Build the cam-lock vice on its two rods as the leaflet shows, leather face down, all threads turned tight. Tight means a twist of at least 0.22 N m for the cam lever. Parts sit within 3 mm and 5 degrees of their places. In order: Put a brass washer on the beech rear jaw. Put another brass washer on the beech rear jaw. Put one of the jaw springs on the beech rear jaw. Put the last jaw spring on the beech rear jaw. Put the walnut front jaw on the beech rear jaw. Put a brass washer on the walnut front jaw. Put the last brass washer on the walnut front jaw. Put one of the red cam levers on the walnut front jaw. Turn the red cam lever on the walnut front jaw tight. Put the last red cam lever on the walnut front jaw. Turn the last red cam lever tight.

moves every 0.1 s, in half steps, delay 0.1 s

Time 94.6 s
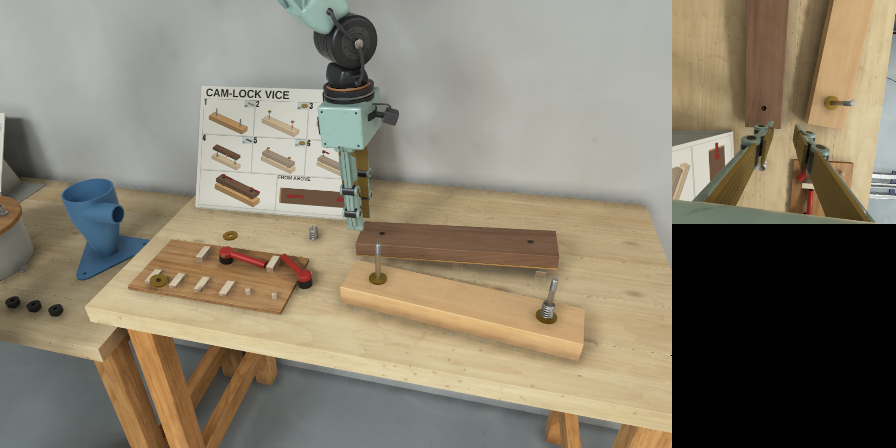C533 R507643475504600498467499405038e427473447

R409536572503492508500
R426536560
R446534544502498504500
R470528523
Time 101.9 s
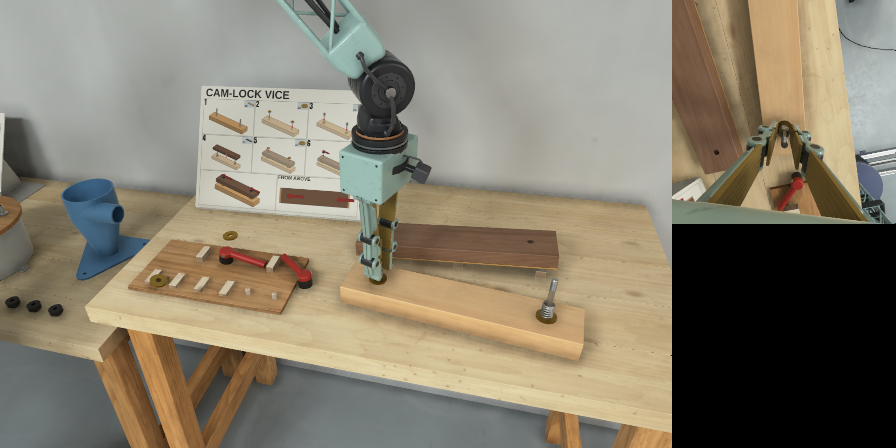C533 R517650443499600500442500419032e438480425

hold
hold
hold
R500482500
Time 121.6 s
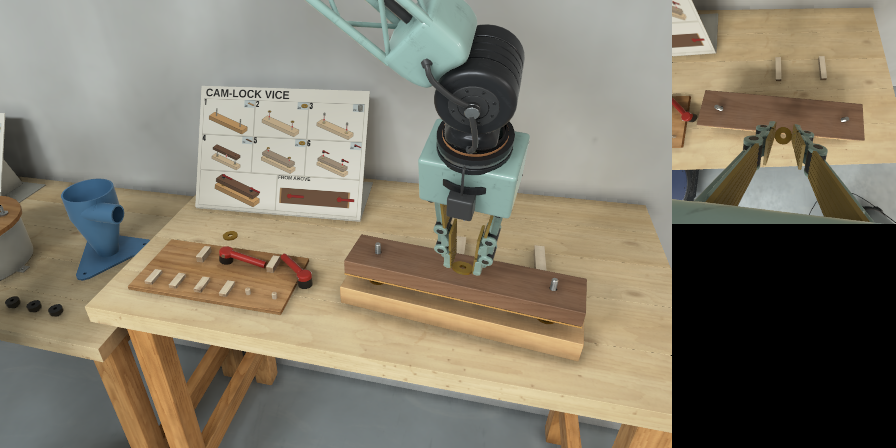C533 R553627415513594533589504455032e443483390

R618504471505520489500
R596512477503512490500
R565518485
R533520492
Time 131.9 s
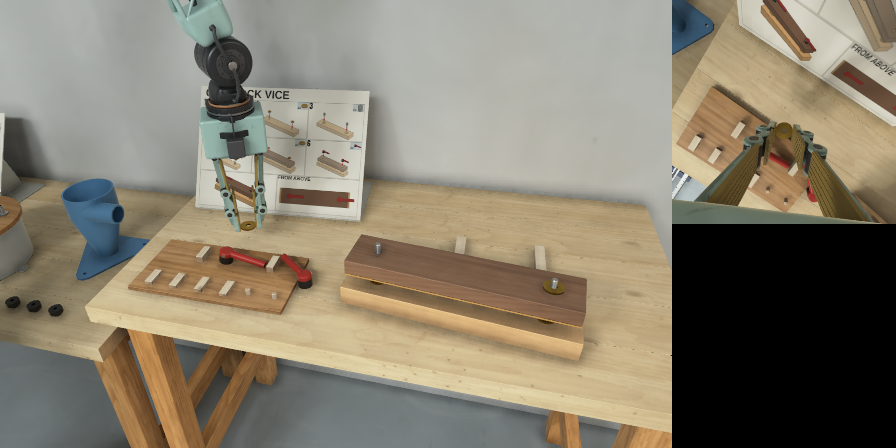C533 R452649485499600501598501519032e410458459

R594456425496514498500
R596456425498516498500
R597458427498516498500
R596460425498516498500
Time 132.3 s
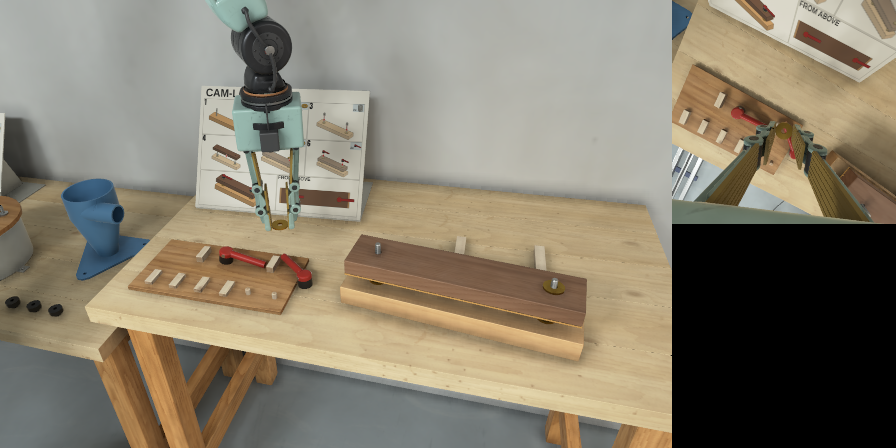C533 R472640469499600501600501508032e415455444

R598464425498514496500
R598468425498514496500
R598472425498514496500
R597478427498514496500
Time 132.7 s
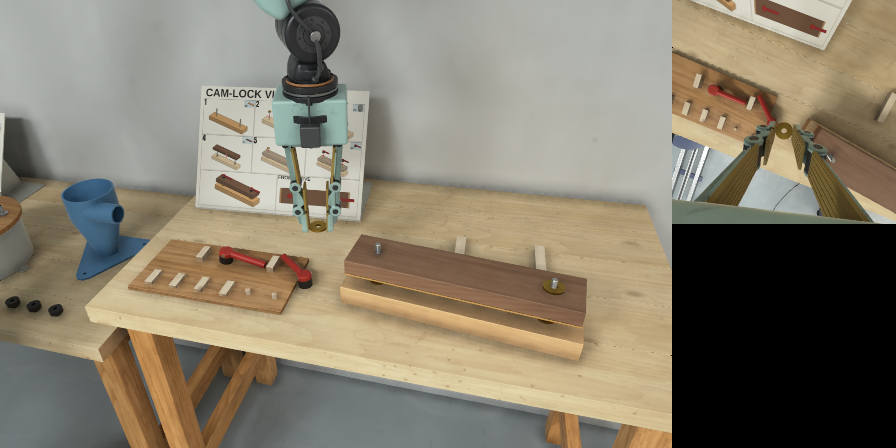C533 R492632454499600501600501498032e421457431

R585488434
R569496448498504496500
R543508467498502496500
R522516483
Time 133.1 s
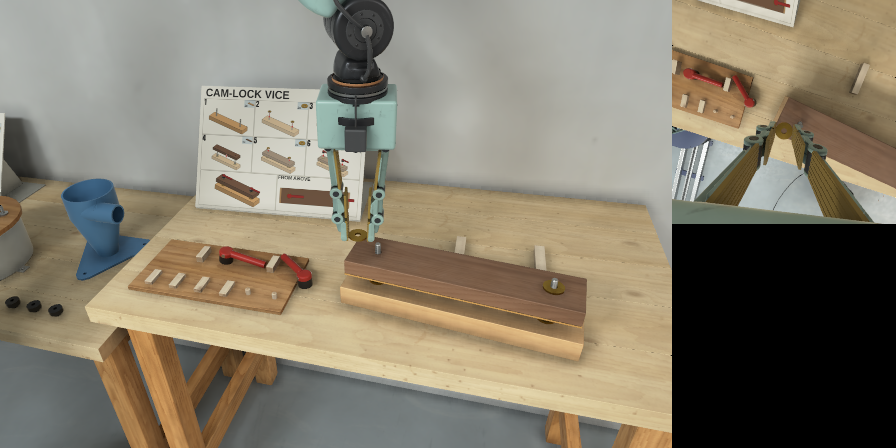C533 R510628440498600501600502491032e427462422

hold
hold
R498500502
hold
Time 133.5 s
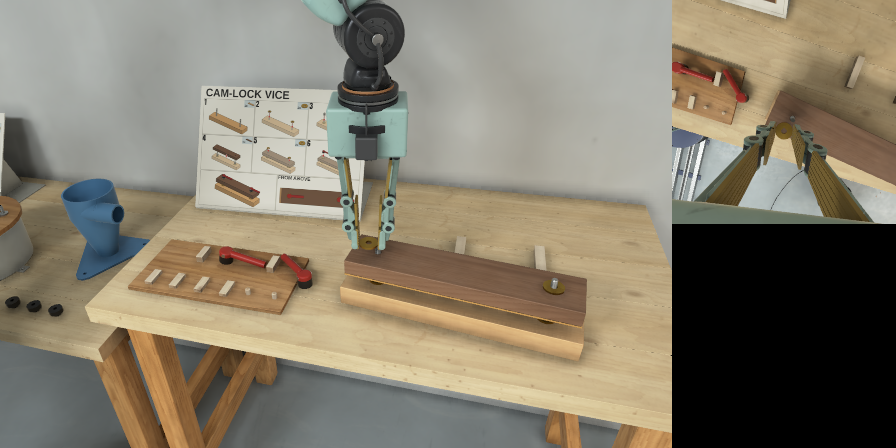C533 R513630438500600500600500490032e429464421

hold
hold
hold
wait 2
R511504511
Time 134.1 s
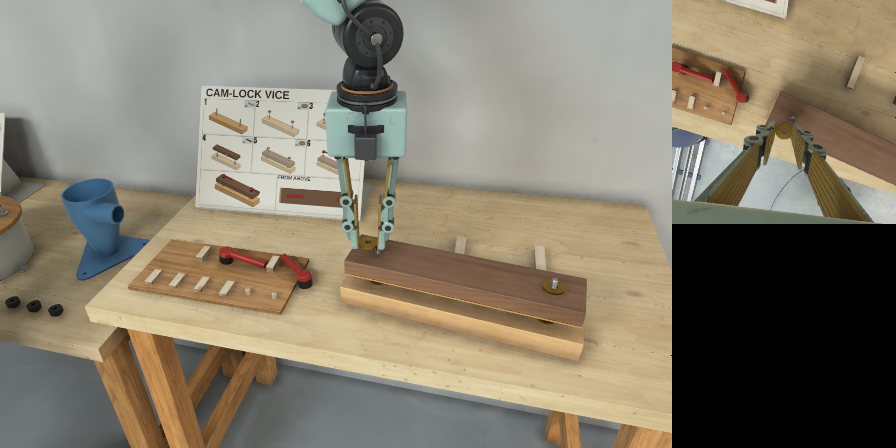C533 R512630438500600500600500490032e429464421

R520506520
R525510523
R520508518
R513508511
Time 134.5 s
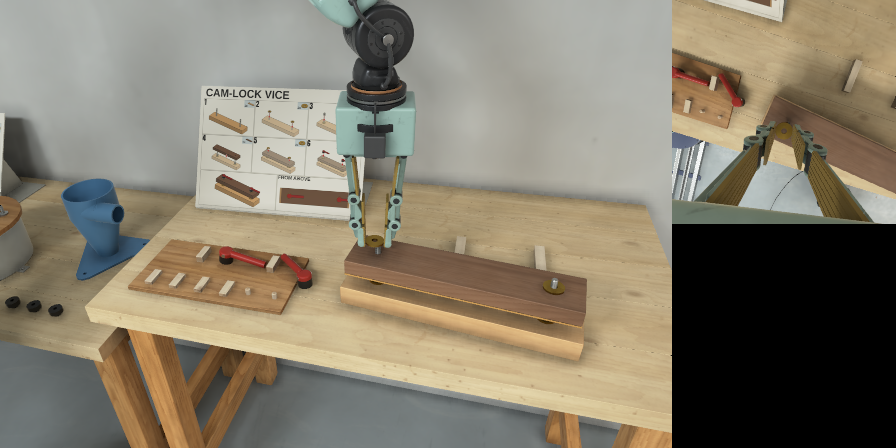C533 R516632442499600499600501490032e431468423

R504510504
R500510500
R498508500
R500508500
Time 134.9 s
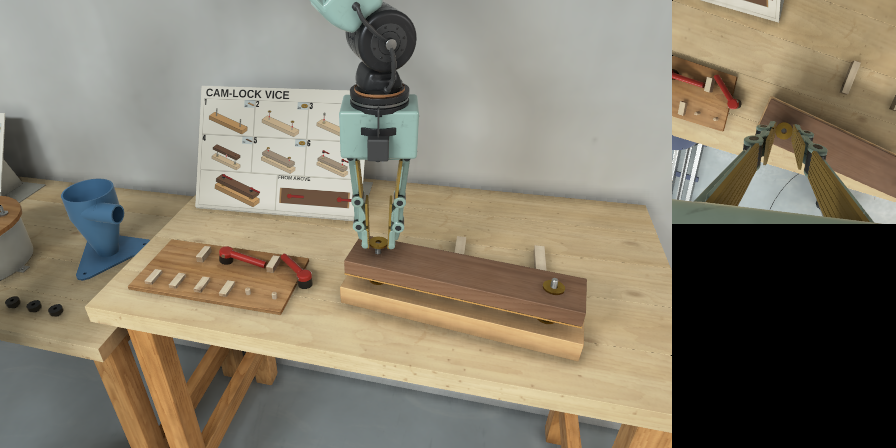C533 R517634443500600500600500490032e432469424

R500510500
hold
R500502500
hold
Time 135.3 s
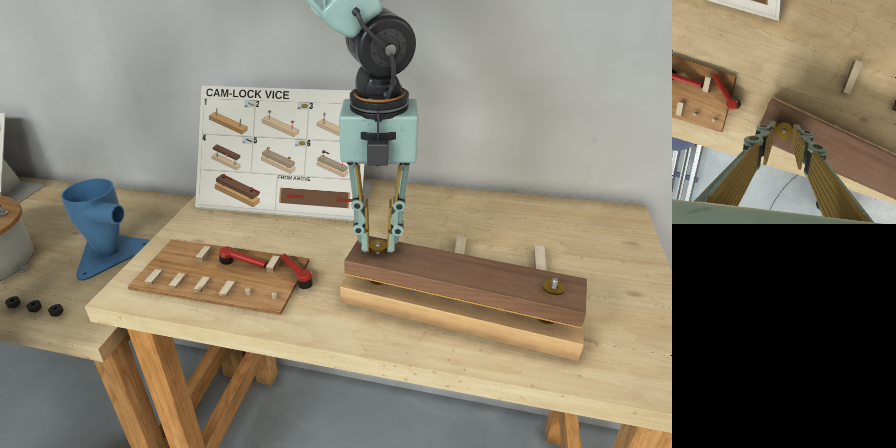C533 R517635443500600500600500490032e433470424

hold
R500506500
R500512500
R500516500
R500512500500500500516
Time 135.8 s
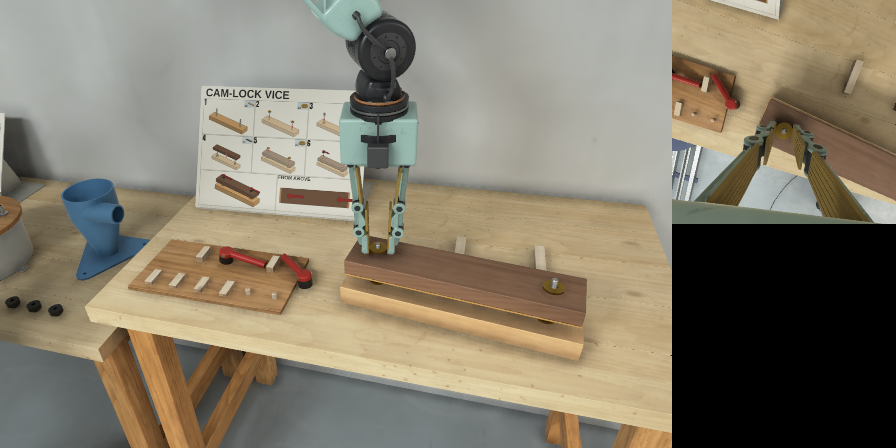C533 R517637443500600500600500490032e433471424

R500506500
hold
hold
hold
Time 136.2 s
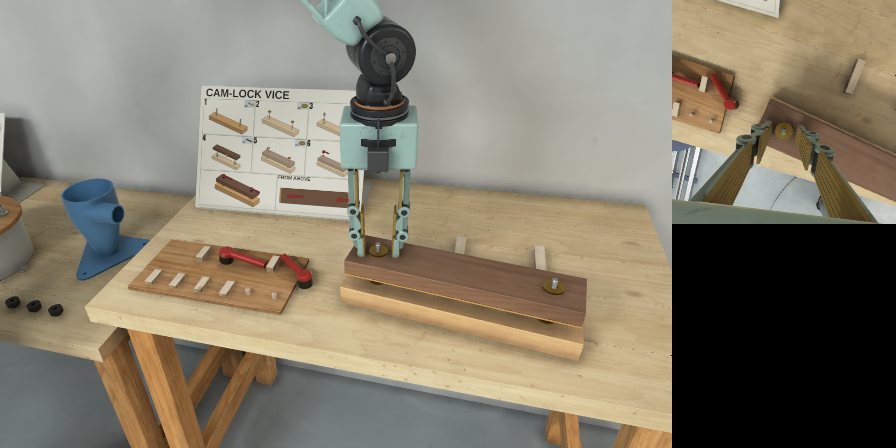C533 R517638443500600500600500490048e434472424

hold
R500482500
R498462500502496502500
R488432503507482507500
R475422507509466513500
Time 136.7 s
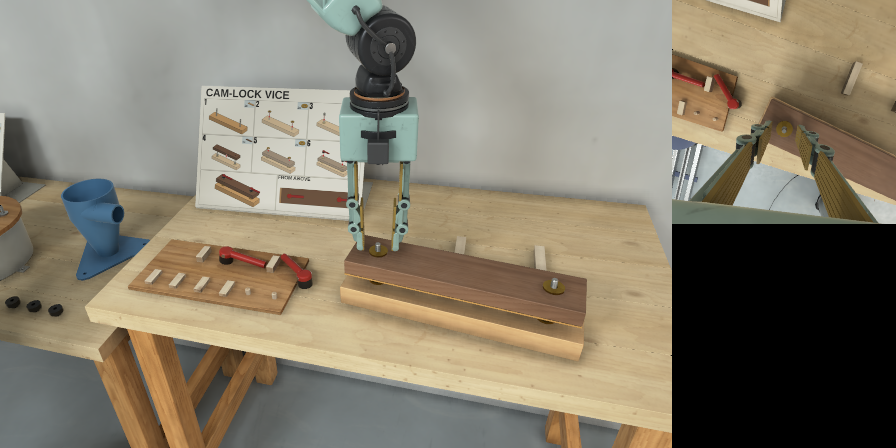C533 R517633443499600501600501493048e432470424

R451446511514454519500
R433486515521446522500
R428528518525444523500
R428548518527442523500
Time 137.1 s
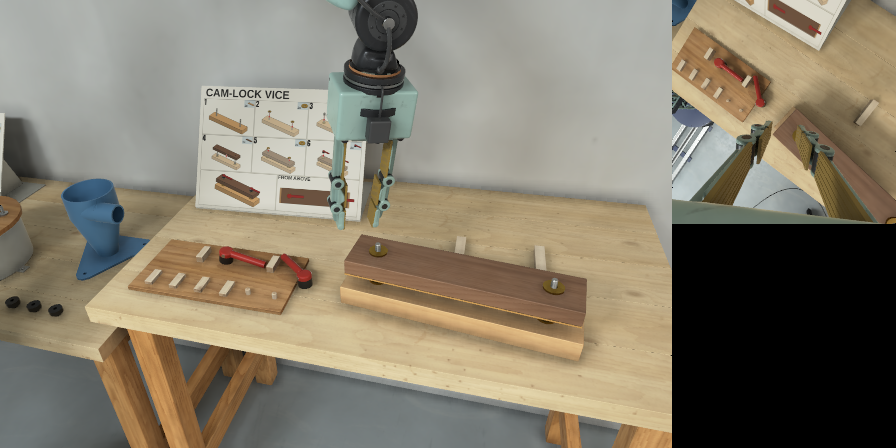C533 R506625445486599509596511527048e429464421

R432560518530444521500
R437566515532444519497
R441570512534446516500
R447570512534450514500
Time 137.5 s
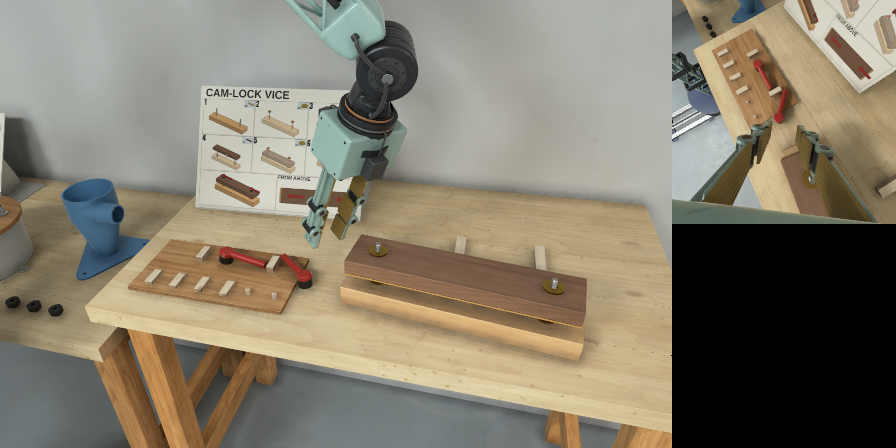C533 R493636449469593519575512564046e435473419

R457570509529462511500
R467566508521476508500
R481552506513488505500
R492534503
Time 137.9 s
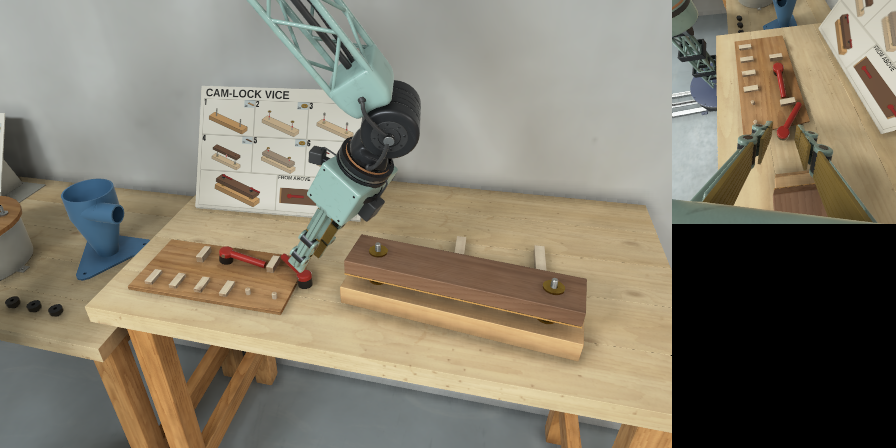C533 R485650451457587526557504582045e443487417

R498514500
hold
hold
hold
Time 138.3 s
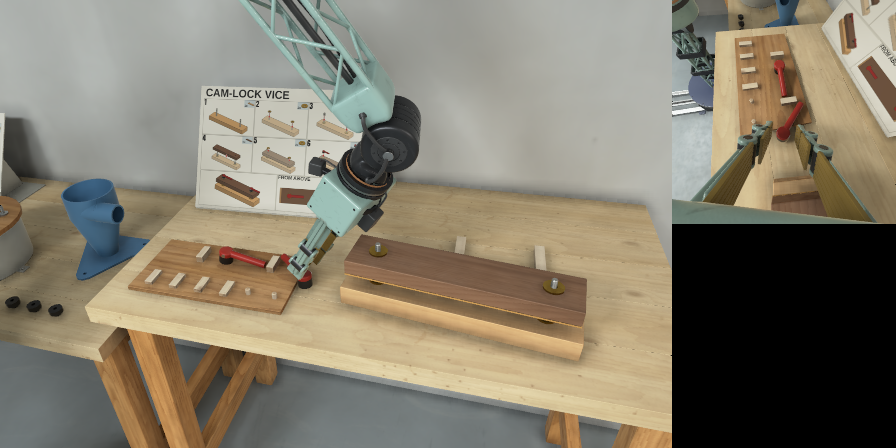C533 R484653451457586527556503583045e445490417

R500516498500498500500
R500532496
R500542498500498500500
R498536500
R500526500
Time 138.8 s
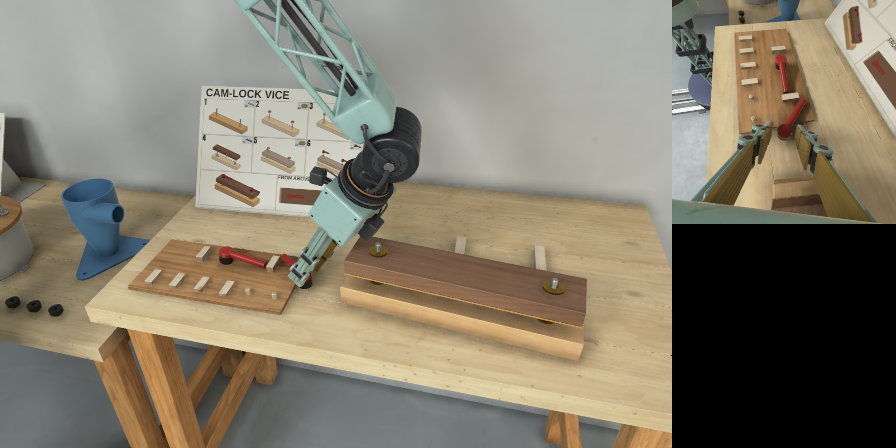C533 R484658450456586526555503583045e447495417

R500518500
hold
R500502500
hold
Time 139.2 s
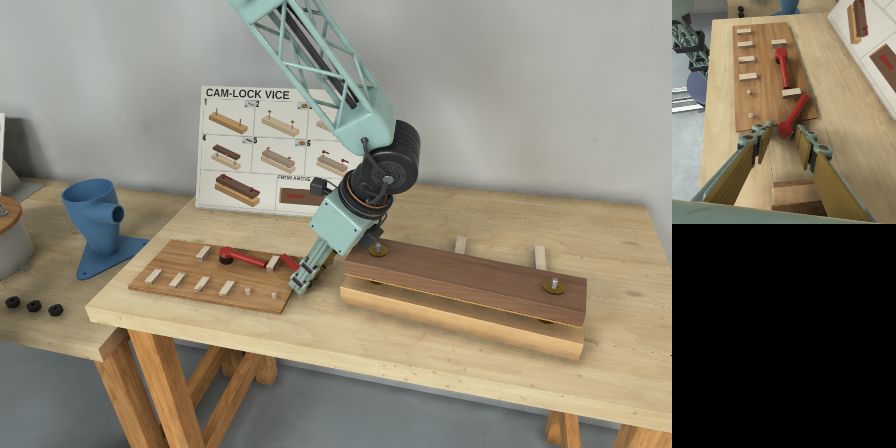C533 R484662451456586526555503583045e448497417

hold
R500500500500500500474
hold
hold
hold
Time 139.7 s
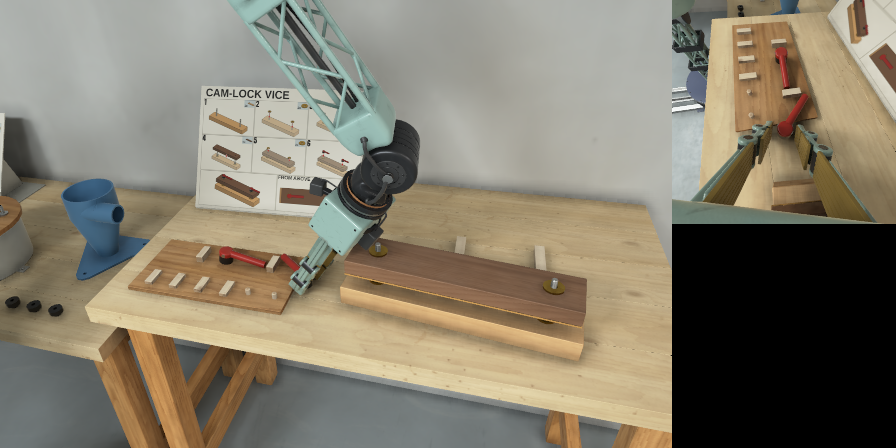C533 R484662451456586526555503583040e448497417

hold
hold
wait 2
R500480500
R502456500
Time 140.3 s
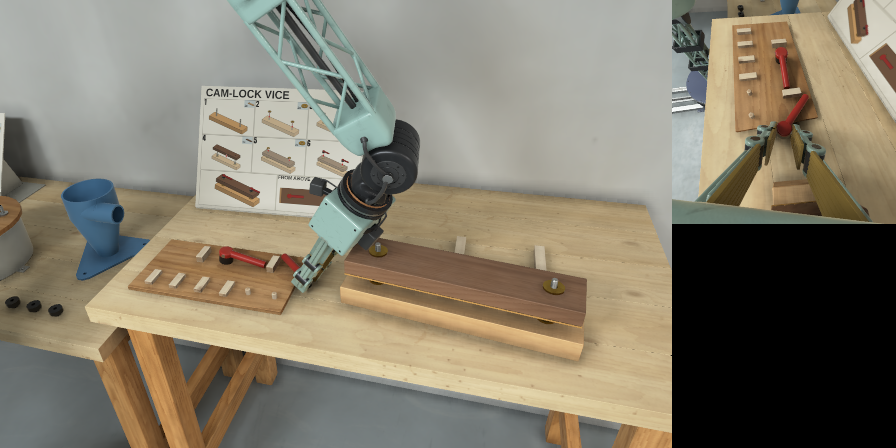C533 R484662450456586526555503583029e448497417

R512420497496508498500
R523398493494516497500
R549388485489532493500
R572400476485544492500
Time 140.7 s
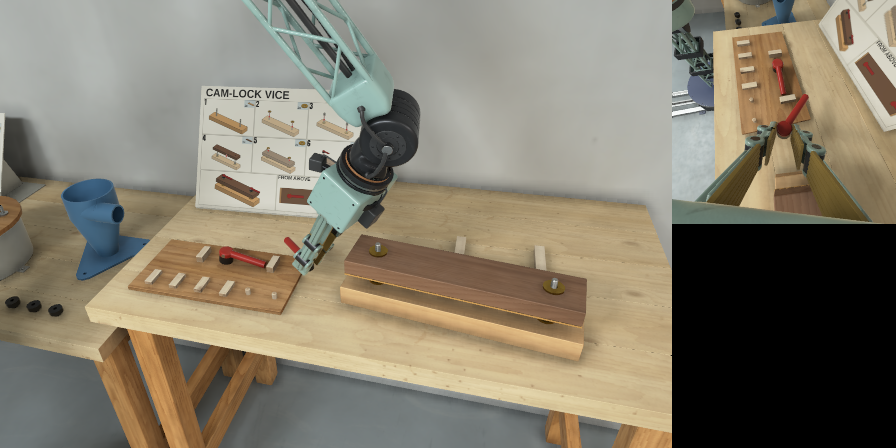C533 R486648450460588526560504580029e443486416

R591420470485556492500
R601440467487562489500
R611452466491566487500
R615464463492566485500
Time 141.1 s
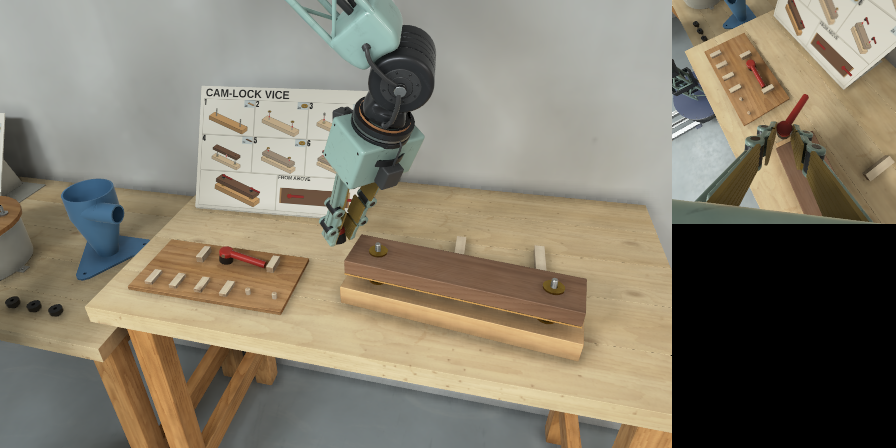C533 R503631444475593529585507552029e437473410

R621472463496568484500
R618478461500568484500
R620480461504568485500
R620484461506568485500
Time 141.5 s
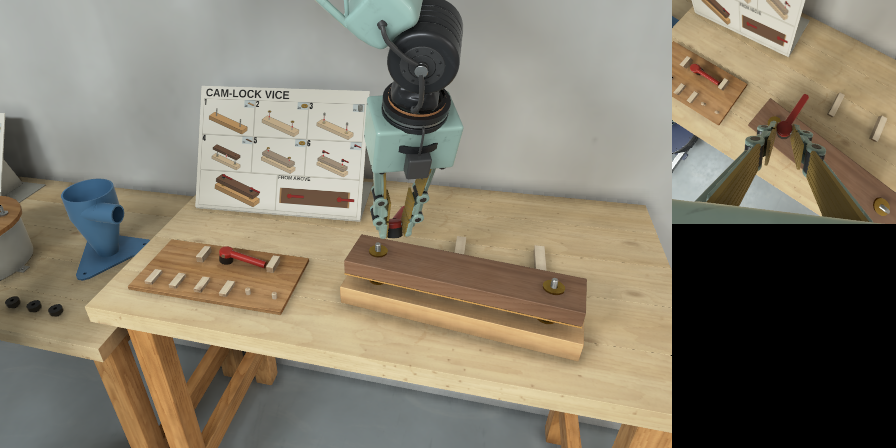C533 R527624437497595532600501507029e436472404

R622488460510566485500
R622492460514566484500
R622496460519566486500
R622500460523564485500
